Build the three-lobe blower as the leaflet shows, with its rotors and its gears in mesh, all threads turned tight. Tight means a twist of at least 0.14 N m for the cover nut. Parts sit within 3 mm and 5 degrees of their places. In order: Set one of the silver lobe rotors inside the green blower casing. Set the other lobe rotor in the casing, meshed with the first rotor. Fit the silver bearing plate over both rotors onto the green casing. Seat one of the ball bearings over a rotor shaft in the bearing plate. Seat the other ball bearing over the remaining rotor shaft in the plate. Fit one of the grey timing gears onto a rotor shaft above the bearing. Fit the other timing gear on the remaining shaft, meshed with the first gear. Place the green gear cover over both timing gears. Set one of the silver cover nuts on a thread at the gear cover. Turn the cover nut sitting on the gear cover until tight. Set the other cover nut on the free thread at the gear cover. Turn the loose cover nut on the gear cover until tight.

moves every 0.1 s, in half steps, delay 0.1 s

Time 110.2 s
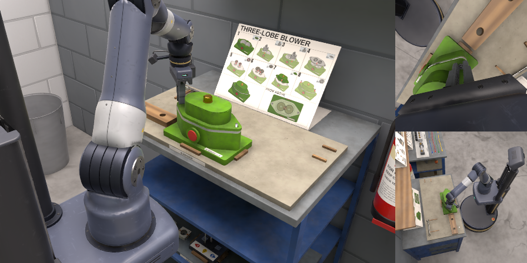C532 R485641524499600500485500599012e465540453

R499498497499620502500
R499498497499618502500
R499498497499618502500
R499498497499618502500
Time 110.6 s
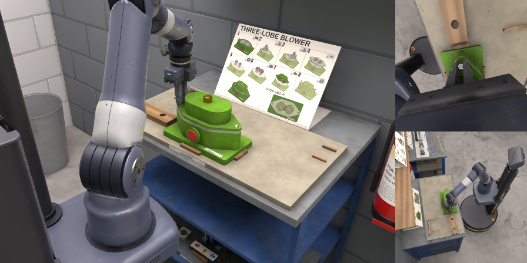C532 R485641524499600500566501575012e465540453

R499498497499612502500
R499498497500572500500
hold
hold
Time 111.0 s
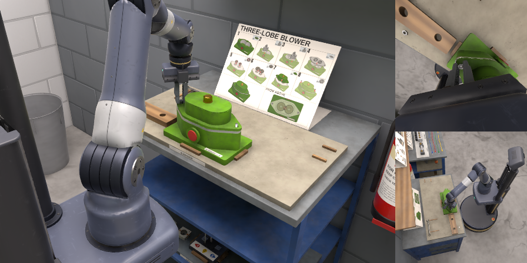C532 R485641524499600500598501520012e465540453

hold
R499498497500500500510
R499498497500500500509
hold
hold
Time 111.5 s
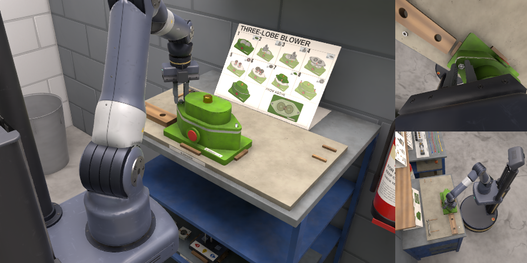C532 R485641524499600500598501520021e465540453

R501498498500474500500
R501498498500428500500
R501500498502394501500
R501500498502386501500
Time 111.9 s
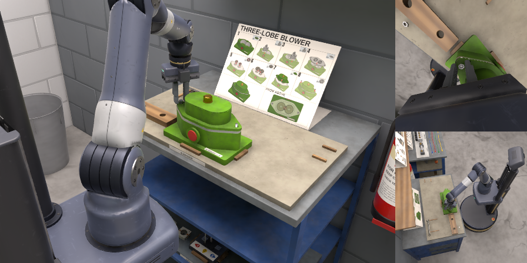C532 R485641524499600499590501543021e465540453

R502498497501384498500
R499498497501382498500
R499498497503382499500
R501500498502382501500
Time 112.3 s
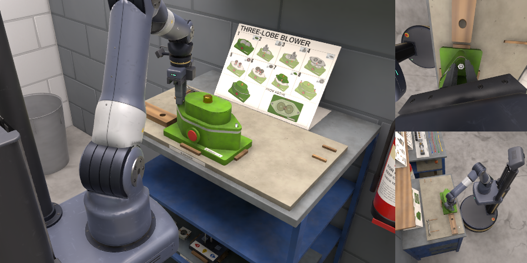C532 R485641524499600500514500599021e465540452

R501498498500384500500
R501498498501384498500
R499498497501382498500
R500500496501382498500
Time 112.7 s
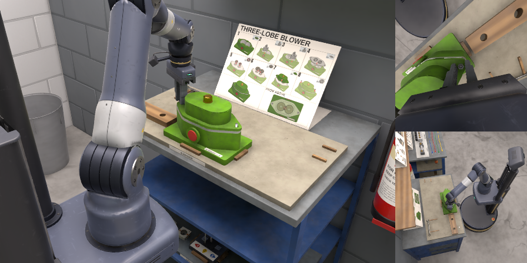C532 R485641524499600500434499575021e465540453

R499500497502382501500
R501498498502384501500
R501498498501384498500
R501498498501384498500
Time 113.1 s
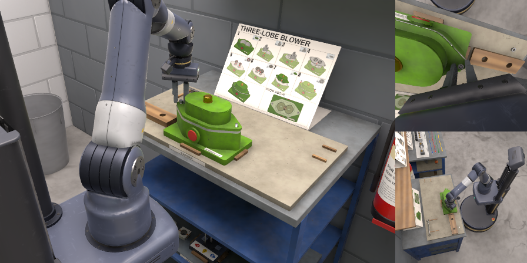C532 R485641524498600500400498497021e466540453

R499498497501384498500
R502498497503384499500
R499498497502382501500
R501500498500384500500
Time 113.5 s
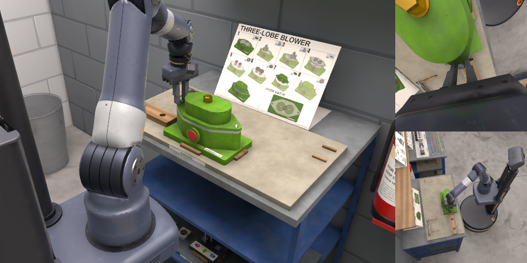C532 R485641524498600500438499421021e466540452

R501500498501384498500
R499498497501384498500
R499498497503384499500
R501498498503382499500
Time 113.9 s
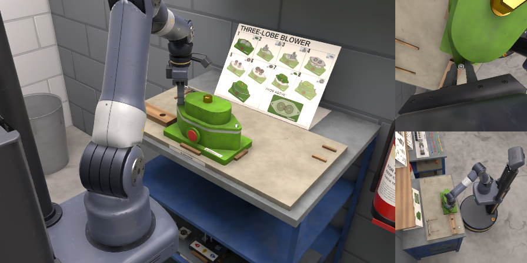C532 R485641524499600499520500402021e465540453

R502498497501410498479
R501498498500454500500
hold
hold
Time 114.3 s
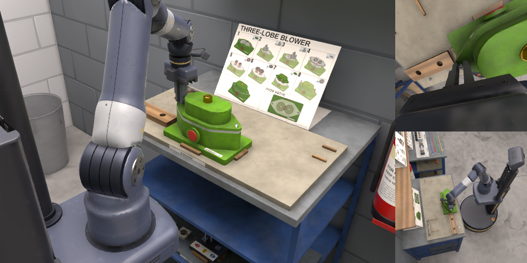C532 R485641524499600499567501425012e466540453

R501500498500528500500
R501500498500574500500
R501500498500606500500
R501500498500614500500
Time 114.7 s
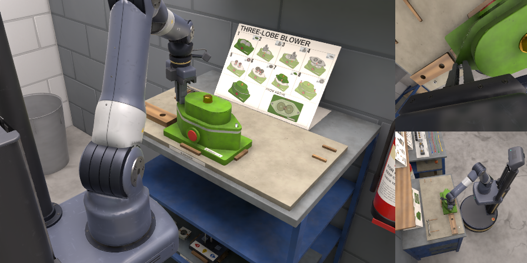C532 R485641524499600500545500411012e466540453

R499500497499614502500
R499500497499616502500
R499500497499616502500
R499500497499616502500
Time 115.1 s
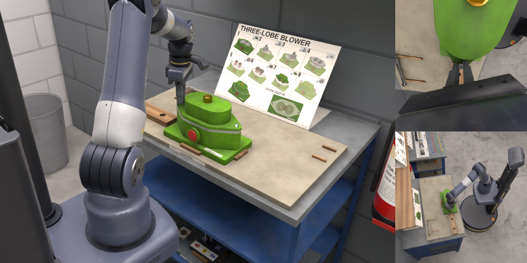C532 R485641524499600500452500412012e465540452

R499500497499616502500
R499500497499618502500
R499500497498616503500
R499500497498616503500
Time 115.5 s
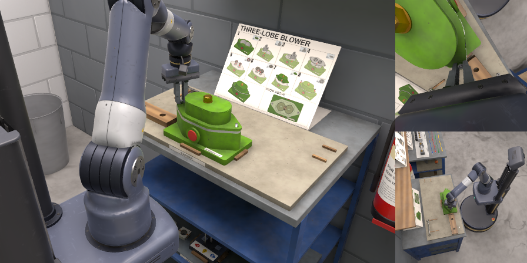C532 R485641524499600500402499481012e465540453

R499500497499614502500
R499500497499616502500
R499500497499618502500
R499500497499616502500
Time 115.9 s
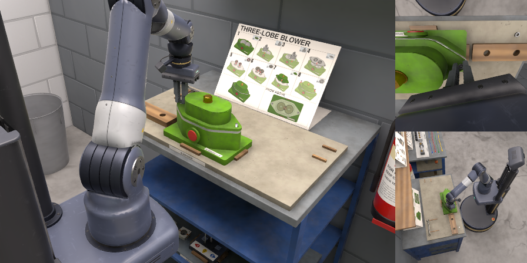C532 R485641524499600500415499553012e465540453

R499500497499616502500
R499500497499616502500
R499500497499618502500
R499500497499618502500
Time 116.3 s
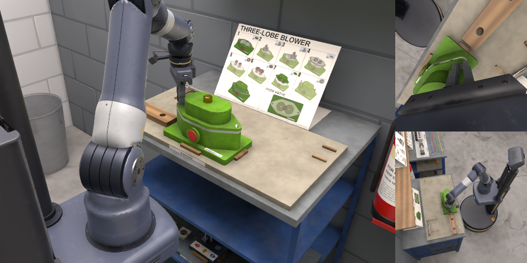C532 R485641524499600500486500599012e465540453

R499500497499614502500
R499500497499616502500
R499500497499616502500
R499500497499616502500
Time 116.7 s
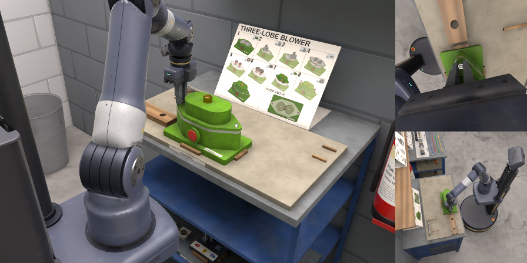C532 R485641524499600500575501566012e466540453

R499500497499590502500
R499500497500542500500
R499500497500512500500
hold
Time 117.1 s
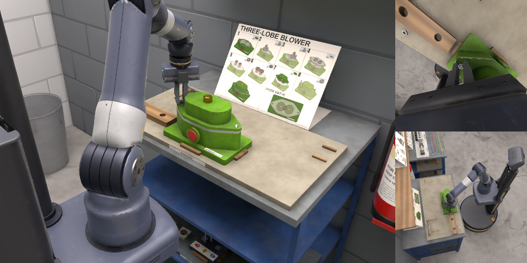C532 R485642524499600500598501520012e465540453

hold
R499500497500498500510
R499500497500498500509
hold
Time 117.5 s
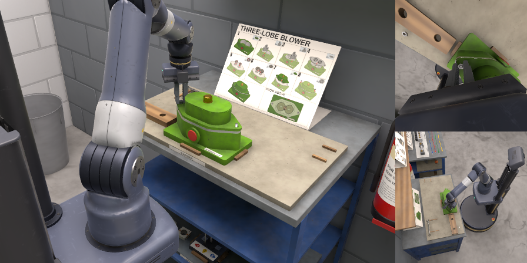C532 R485642524499600500598501520021e465540453

hold
R501498498500474500500
R501498498500428500500
R501498498502396501500
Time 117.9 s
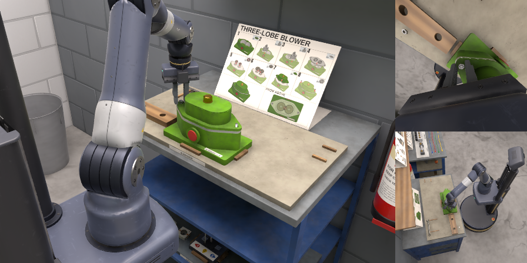C532 R485642524499600500596501528021e465540453

R501498498502384501500
R501498498501384498500
R501498498501382498500
R499498497503384499500
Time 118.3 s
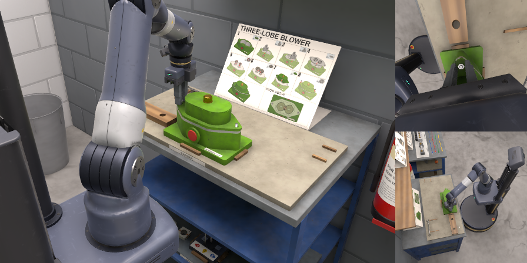C532 R485642524499600500536501593021e465540453

R499498497502382501500
R501498498500380500500
R501500498501384498500
R500500496501384498500
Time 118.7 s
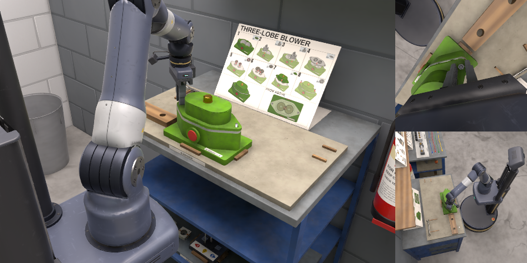C532 R485641524498600500461500592021e466540453

R500498496501384498500
R501498498502382501500
R500498500502384501500
R501500498501382498500
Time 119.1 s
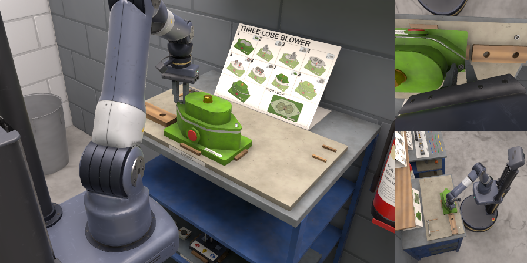C532 R485642524499600500405499530021e466540453

R499500497501382498500
R499498497501384498500
R501498498503384499500
R501498498502382501500
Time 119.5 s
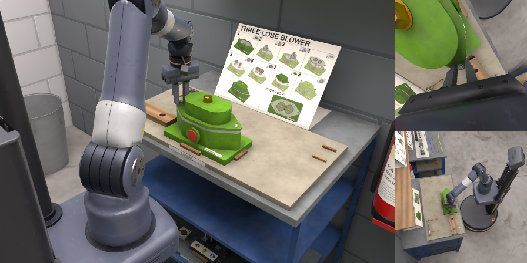C532 R485642524499600500416499446021e465540453

R502498497500384500500
R501498498501384498500
R499500497501384498500
R499500497503382499500
